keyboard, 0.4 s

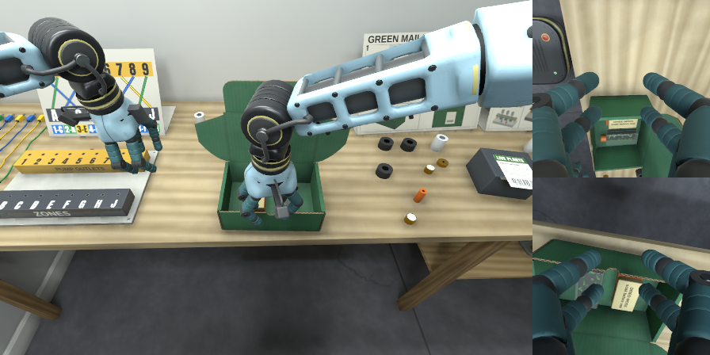R 7 416 285, 0 100 2, -98 0 -20, 35, tips 19 -26 131, 19 26 131, -19 25 131, -19 -26 131. L -244 364 378, 8 99 12, -3 -11 99, 38, tips 19 27 131, 19 -28 131, -19 -27 131, -19 28 131. Base. Head 0 48. Camera 559, 0 75 66, 100 0 0

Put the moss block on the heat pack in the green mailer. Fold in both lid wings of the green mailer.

R> d76 r5 w34 i2 q16 x12 thumb 0 9 -1 index 0 -12 -2 middle 0 -12 -2 ring 0 11 -2 L> d28 r2 w72 e1 x14 thumb 0 -5 0 index 0 6 0 middle 0 6 0 ring 0 -6 0
